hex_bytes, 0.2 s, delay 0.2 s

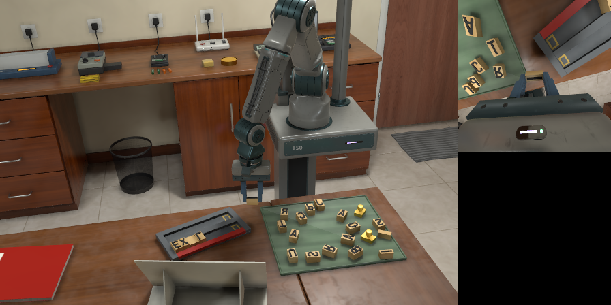R 27 848 1232, 1 100 0, -100 1 9, 35. Base. Camera 928, -3 49 87, 100 5 0

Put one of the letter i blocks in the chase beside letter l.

9F59327FF7FB814B6FC1A800800800
